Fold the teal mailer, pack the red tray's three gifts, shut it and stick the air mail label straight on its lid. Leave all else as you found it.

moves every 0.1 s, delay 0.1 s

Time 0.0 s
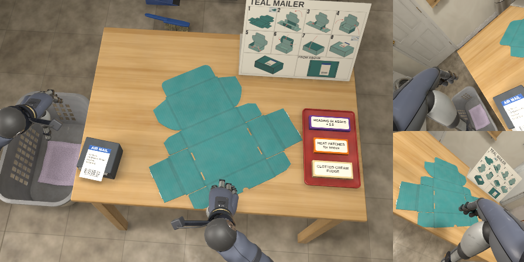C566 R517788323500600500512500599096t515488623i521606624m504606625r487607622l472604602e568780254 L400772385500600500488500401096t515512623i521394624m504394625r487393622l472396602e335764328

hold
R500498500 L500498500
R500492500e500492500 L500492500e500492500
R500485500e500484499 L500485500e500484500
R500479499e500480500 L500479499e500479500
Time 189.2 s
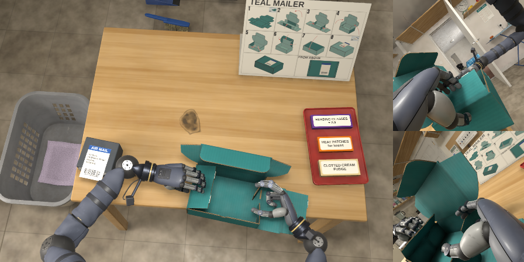C566 R552827339402510520518484597065t522509625i524589626m507589625r490540564l479540558e585827228 L502824346565575488426566514054t515488625i521419626m504418625r488418621l473416609e405803297

L505508500503499518500m500500501
L502505500502500512500i500501500m500500501
L500502501
hold
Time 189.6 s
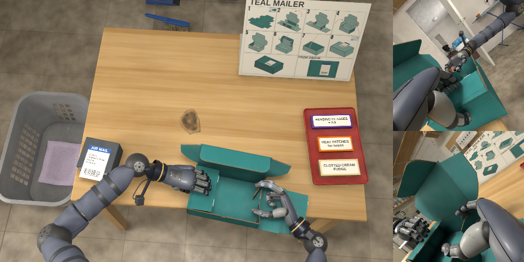C566 R552827339402510520518484597065t522509625i524589626m507589625r490540564l479540558e585827228 L503827345544590492412544516056t515488625i522417626m504418625r488418621l473416609e404797303

hold
hold
R500505498 L504504501501502509500t500496500i500504500m500505500r500504500l500503500
R500505497 L507507502503503517500t500495500i500505500r500505500l500504500
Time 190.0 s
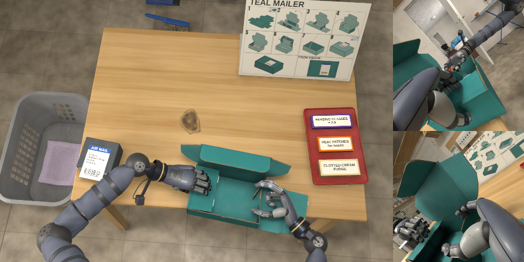C566 R552827339402510520518484597065t522509625i524589626m507589625r490540564l479540558e585827228 L503827346543590492412544516056t515488625i521418626m504417625r488418621l473416609e404797303

L507509501504503519500i500505500m500505500r500505500l500504500
L504511500504501519500t500500499i500505500m500499500r500505500l500504500
L502511500503500517500t500501500i500506500r500505500l500504500
L500512500503500515500t500493499i499504499m500502499r500505500l500506500
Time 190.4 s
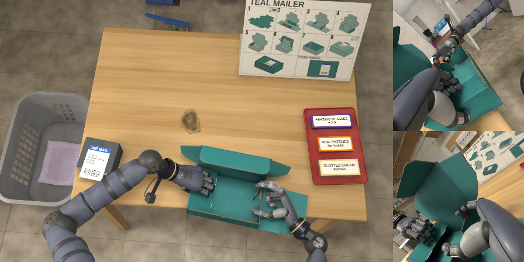C566 R553827339402510520518484597064t523510625i524589626m507589625r490540564l479540558e585827228 L505831346518598496404518521047t515485625i521423626m504422625r488423622l473420609e409792312

L499513500502500511500r500503500
L499514501501500507500t500492499i500501500m500504500r500502500
L498513501i500502500m500503500r500502500l499503500
L497512501501500501500t500496500i500504500m500503501r500503500
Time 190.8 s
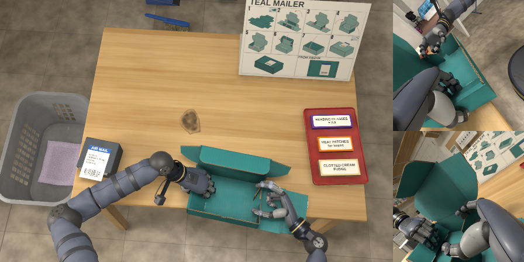C566 R553827339402510520518484597064t522510625i524589626m507589625r490540564l479540558e585827228 L504836346501600499402501521039t515479624i521427625m504423624r488428622l473426609e412790315

L497509501i500505500m500503500r500503500l500503500
L498507501500500500500t500496500i500503500m500503500r500501500
L498504501t500496500i500503500m500503500r500501500l500503500
L497502501t500494499i500504499m500504499l500503500
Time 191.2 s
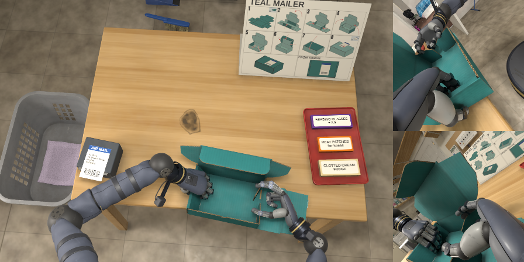C566 R553827339402510520518484597064t522510625i524589626m507589625r490540564l479540558e585827227 L503840346500600500402500521032t515476624i521430625m504427625r488431621l473429609e412791314

L497500501t500494499i500505499m500504500l500503500
L497500501t500493498i500506499r500501500l500503500
L497500501t501493499i500507499m500503500r500502500
L496499501t501492498i500509498m500504499l500502500
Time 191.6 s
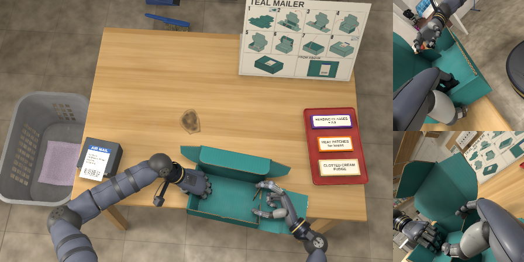C566 R553827339402510520518484597064t523510625i524589626m507589625r490540564l479540558e585827227 L502840347500600500402500521026t515472623i521430625m504430625r488431622l473432609e412791314

Lt501492498i500510498m500505499r500503499
L497499502t500491498i499511498m500506499r500503499l500502500
L498498502t501490498
Lt501488497i499512498
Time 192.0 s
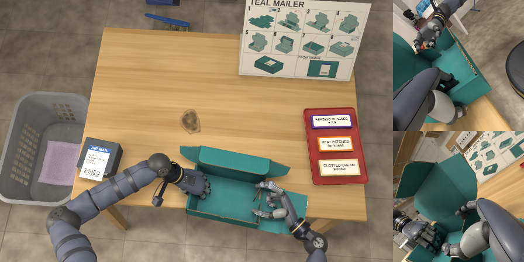C566 R552827338402510520518484597064t522510625i524589626m507589625r490540564l479540558e585827227 L501840347500600500402500522024t516470623i521432625m504431625r488432621l473434609e411791314

L499498501t501486496i500513497m500507498l500502500
Lt501484495i500514496m500508497r500503499
Lt501483495i500515496l500502500
Lt502482494
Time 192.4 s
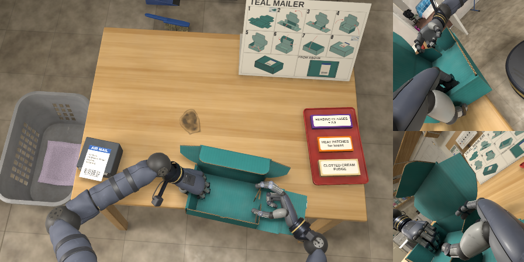C566 R552827338402510520518484597064t522510625i524589626m507589625r490540564l479540558e585827227 L501840347500600500402500522022t515470624i521433626m504432625r487433621l473436609e411791314

Lt502481494i499515496m501508498
Lt502480493i499515496
L500499501t502479493i499515496m501507498r500502500l500501500
Lt502478492i499515495m500508498l500502500
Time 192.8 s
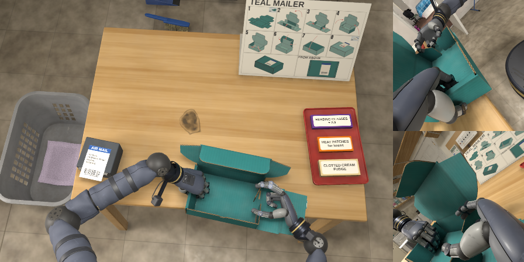C566 R552827339402510520518484597064t522510625i524589626m507589625r490540564l479540558e585827227 L500840347500600500402500521017t516468623i521436625m504435625r487434621l473437609e411791314

Lt502477492i499516495
Lt502476491m500508498r500501500l500502500
Lt503475490i500515495r500502500l500502500
Lt503474489i500515495m500507498l500502500
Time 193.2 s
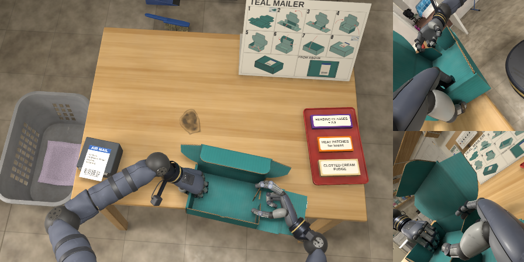C566 R552827339402510520518484597064t522510625i524589626m507589625r490540564l479540558e585827227 L500840347500600500402500521010t515465623i520440625m504439624r487436621l473439609e410791314

Li500515494m500507497r500502500l500502500
Lt503476489i499515494m500507497r500502500l500503500
Lt504474488i499516494l500503499
Lt504473487i499517493m500507497r500502500
Lt504471486i499518493m501508497r500503500l501503499
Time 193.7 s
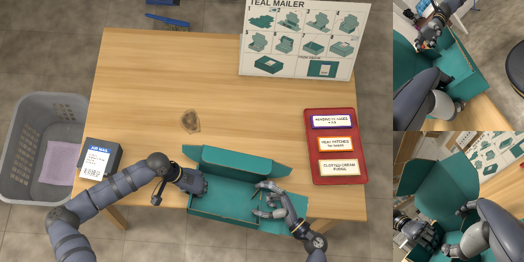C566 R552827339402510520518484597065t522509625i524589626m507589625r490540564l479540558e585827227 L500840347500600500402500521004t515461623i521443625m504442624r487439621l472442609e411791314

Lt504470485i498518492l501502500
Lt504469484r500503499
hold
Lt504467482i497519491m500508496r501503499l500503499
hold
Lt505466481i498521490m500509496
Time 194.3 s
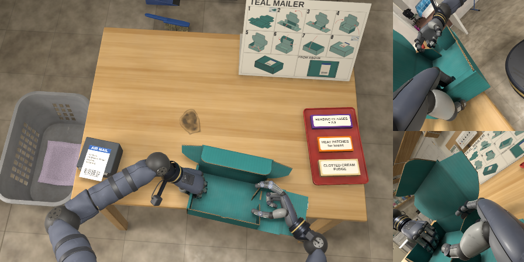C566 R552827338402510520518484597065t522509625i524589626m507589625r490540564l479540558e585827227 L500840347500600500402500521003t516461623i522443625m505442624r487442620l473442610e411791314

Lt504470484i499519491m500508496
Lt503477489i500514494m500506497r500501500l501502499
Lt503482492i502511495m500504498
L502500501t503485495i503509497m500503499r499500500
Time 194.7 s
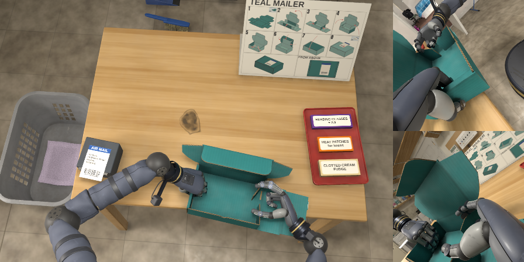C566 R552827338402510520518484597065t522509625i524589626m507589625r490540564l479540558e585827227 L500840347500600500402500522003t514462623i517444624m504443624r488442621l472442609e411791314

L502501500t503487495i501508497m500502499l501500500
Lt502489497i500507498
L501501500t502490497i500506498m500501500
L501502500t501491497i500505498
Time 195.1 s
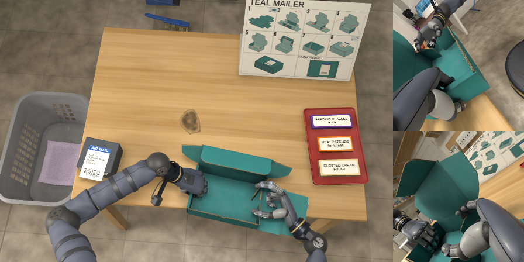C566 R552827339402510520518484597065t522509625i524589626m507589625r490540564l479540558e585827227 L500840347500600500402500522005t515463623i521443625m504442624r487442621l473442609e411791314

L501502500
L501502500t501491497m500501499
L502503500
L502503500i500504499
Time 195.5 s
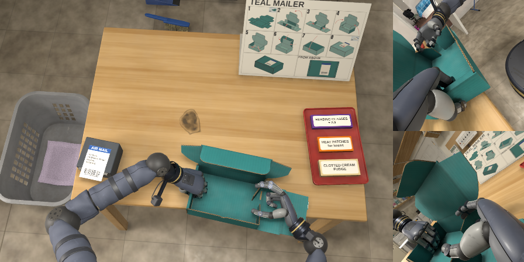C566 R552827338402510520518484597065t522509625i524589626m507589625r490540564l479540558e585827227 L500841347500600500402500521005t515463623i521443625m504442625r487442621l473442609e411791314

L501504500t501492498l499500500
L501505500
Lt501493498
L501505500t501491497m500500501l500501500
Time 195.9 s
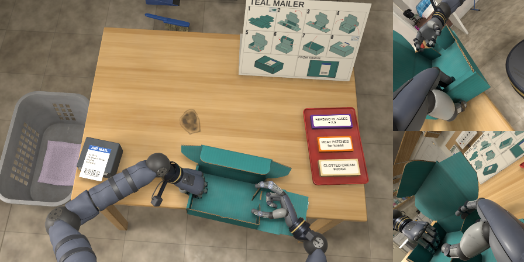C566 R552827338402510520518484597065t522509625i524589626m507589625r490540564l479540558e585827227 L500841347500600500402500521006t516464624i521444625m504442624r487442621l472442609e411791313

hold
Lt501492497
Lt501493498m500501499
Lt501492498
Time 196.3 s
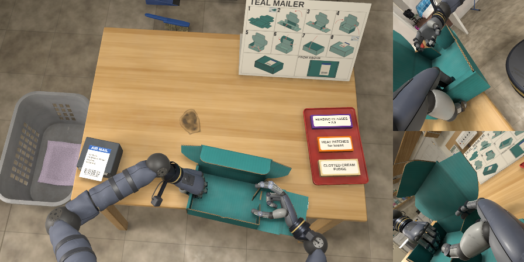C566 R552827338402510520518484597065t522509625i524589626m507589625r490540564l479540558e585827227 L500841347500600500402500521006t516464623i521444625m504442625r487442621l472443609e411792313

Li499503499
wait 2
Lt500496499i500501500
Lt500500499i501500500
Lt500502500i501499500m500498500r500498500l500498500
Lt500503500i500497500m500497500r500497500l500497500
Lt500503500i500496500m500495500r500495500l500495500
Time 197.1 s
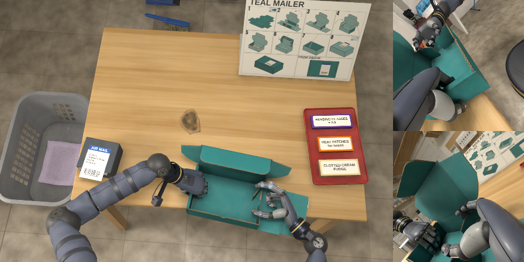C566 R552827338402510520518484597065t522509625i524589626m507589625r490540564l479540558e585827227 L501842347500600500402500521008t515466623i521443625m504442624r487441621l472443609e411792313

Lt500508500i500489500m500491500r500492500l501491500
Lt500516501i500478500m500484501r500485501l498482500
Li500476500m500485501l500483500
Li499479500r500490501l500487500
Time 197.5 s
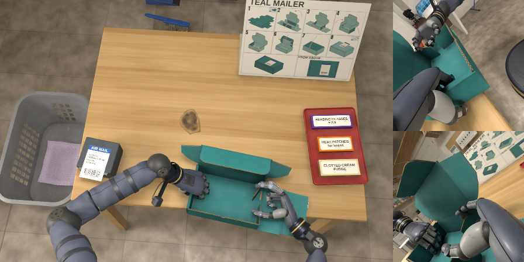C566 R552827338402510520518484597065t522509625i524589626m507589625r490540564l479540558e585827227 L501842347500600500402500521026t515474624i521434625m504432624r487432621l472432610e411792313

Lt500504500i499487499
Li500501501m500497501
Li500507501m500497501
Lt500501500i501509501
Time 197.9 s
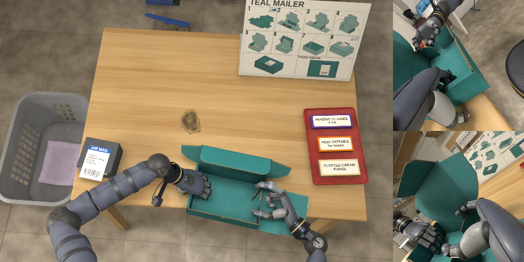C566 R552827338402510520518484597065t522509625i524589626m507589625r490540564l479540558e585827227 L500842347500600500402500521050t515483624i520413624m504424625r487422622l472419610e411792313

Li500506500m499497501
Li500505500
hold
L499498501
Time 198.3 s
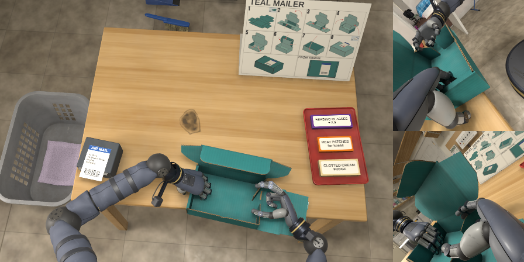C566 R552827338402510520518484597065t522509625i524589626m507589625r490540564l479540558e585827227 L501842347500600500402500521047t515484624i521422625m504422625r487422622l472419610e411792313

L497493502e496493502
L497486502i500499500
L499481501m501501499
L500476500
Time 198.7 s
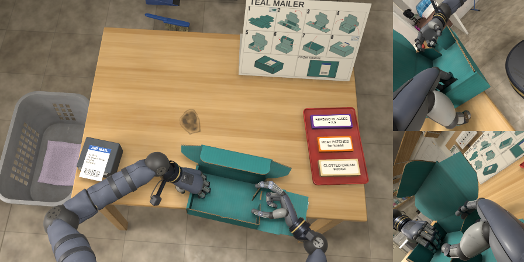C566 R552827338402510520518484597065t522509625i524589626m507589625r490540564l479540558e585827227 L499839347500600500402500521047t515484624i521424625m503420626r487422622l472419610e410790314

L500471501
L500470501m500501500
L500469501
L500473500
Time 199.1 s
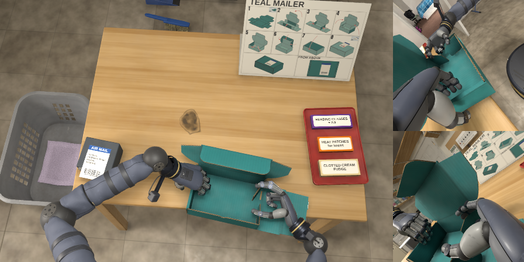C566 R552827338402510520518484597065t522509625i524589626m507589625r490540564l479540558e585827227 L499827347500600500402500521047t515484624i521423625m504422625r487422622l472419610e409785316

L500480500
L501488501
hold
L501500500
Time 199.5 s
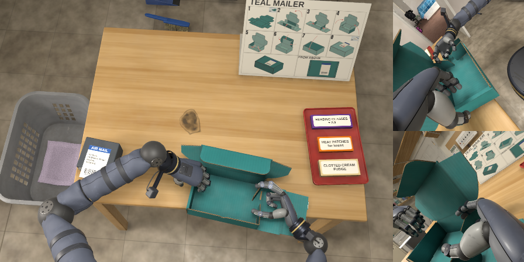C566 R552827338402510520518484597065t522509625i524589626m507589625r490540564l479540558e585827227 L499817347500600500402500521046t515484624i521423625m504422625r487422622l472419610e408782318

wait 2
Lt500501500i500498500
Lt500507501i501491502m500495501r501505498l500502500
Lt500517501i502481501m501486501r501520487l503517497
Lt500524499i502479500m502477501r502537465l506536482
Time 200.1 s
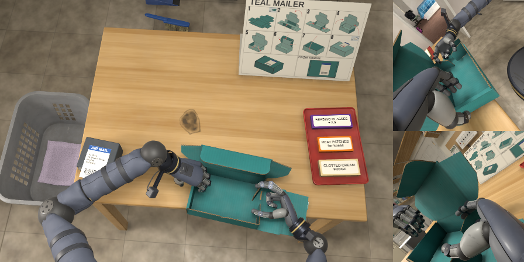C566 R552827338402510520518484597065t522509625i524589626m507589625r490540564l479540558e585827227 L499817347500600500402500521050t515486625i521420626m504422625r487423622l472420610e409782318

Lt500521497i502482497m502477499r502531451l506539461
Li501489498m501484499r501516459l503524458
Ll501506469
Lt500502500r501500494
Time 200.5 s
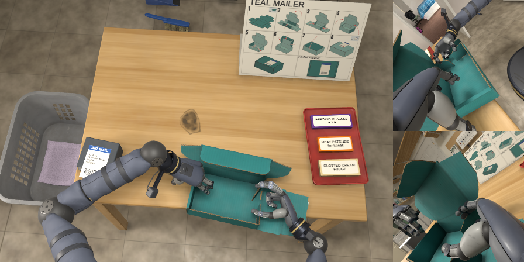C566 R552827338402510520518484597065t522509625i524589626m507589625r490540564l479540558e585827227 L499817347500600500402500521096t515510623i523397625m506396626r489461573l478462574e409782318

Lr501500498
Ll500500498
hold
hold
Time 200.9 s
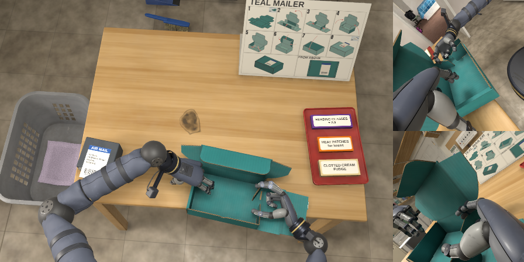C566 R552827338402510520518484597065t522509625i524589626m507589625r490540564l479540558e585827227 L499817347500600500402500521096t515512623i524394624m506394626r490460567l478461561e409782318

R499505499 L501514500500501500500t500492501i500513501m500509499
R499505498 L502527500t500489501i500517501m500512499
L502532500t500488501m500511500
L501529501t500488500i500513500m500513500
